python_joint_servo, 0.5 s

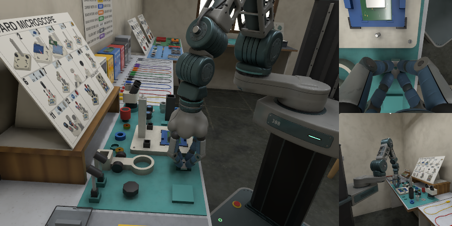R joints 62 -63 28 127 0 25 -90, 445 -141 812, 0 0 -100, -2 100 0, 16, tips 0 -17 159, 18 0 159, 0 18 158, -18 0 158. Torso joints 591. Base. Camera 868 204 1215, -64 -63 -43, -72 69 7
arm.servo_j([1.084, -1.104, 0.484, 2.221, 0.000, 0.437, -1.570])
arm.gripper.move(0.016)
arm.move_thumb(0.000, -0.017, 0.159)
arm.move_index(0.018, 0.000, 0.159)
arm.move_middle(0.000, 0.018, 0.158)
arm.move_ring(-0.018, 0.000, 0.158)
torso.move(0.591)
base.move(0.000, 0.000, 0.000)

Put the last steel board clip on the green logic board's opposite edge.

arm.servo_j([1.073, -1.062, 0.418, 2.249, 0.000, 0.475, -1.306])
arm.gripper.move(0.001)
arm.move_thumb(0.000, -0.010, 0.155)
arm.move_index(0.008, 0.000, 0.153)
arm.move_middle(0.000, 0.009, 0.154)
arm.move_ring(-0.010, 0.000, 0.153)
